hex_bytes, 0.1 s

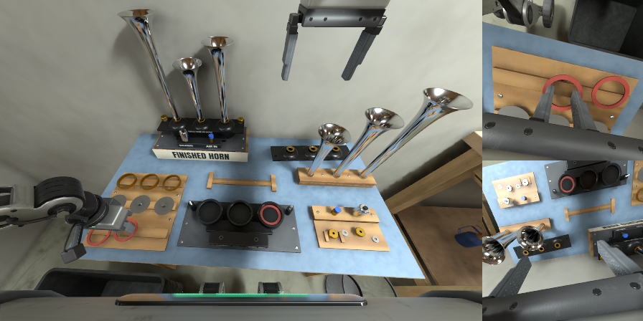R 147 137 327, 0 100 0, -100 0 0, 110. L -339 488 134, 0 100 0, -100 0 5, 28. Base. Head 0 52. Camera 520, 0 78 62, 100 0 0

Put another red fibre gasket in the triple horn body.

8008008008008008000007CE6E5799800800800B5D800800800800800
